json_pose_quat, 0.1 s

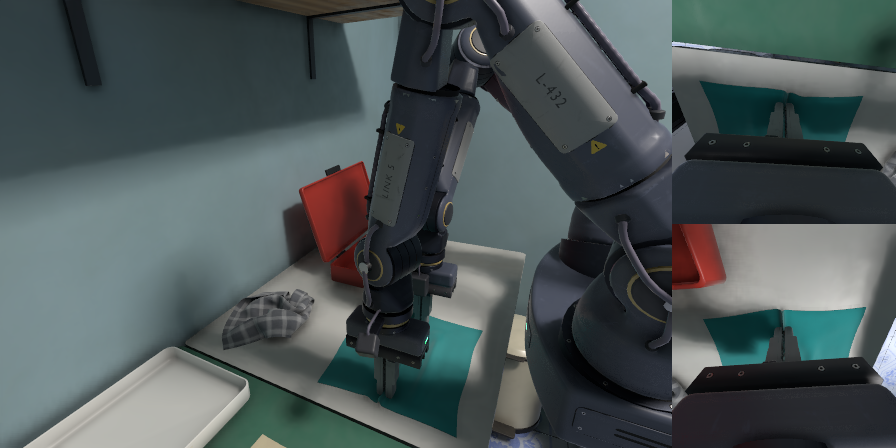R 355 29 13, 0 0 -100, -100 -2 0, 2. L 352 220 14, 0 0 -100, 100 2 0, 3. Base. Camera 190 631 451, 47 -81 -36, -87 -49 -4
{"right": {"position": [0.355, 0.029, 0.013], "rotation": [0.000, -0.714, 0.700, 0.002], "gripper": 0.002}, "left": {"position": [0.352, 0.220, 0.014], "rotation": [0.002, 0.701, 0.713, 0.000], "gripper": 0.003}, "base": [0.000, 0.000, 0.000]}

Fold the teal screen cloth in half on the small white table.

{"right": {"position": [0.355, 0.029, 0.016], "rotation": [-0.001, -0.714, 0.700, 0.002], "gripper": 0.000}, "left": {"position": [0.352, 0.220, 0.016], "rotation": [0.002, 0.701, 0.714, -0.002], "gripper": 0.006}}
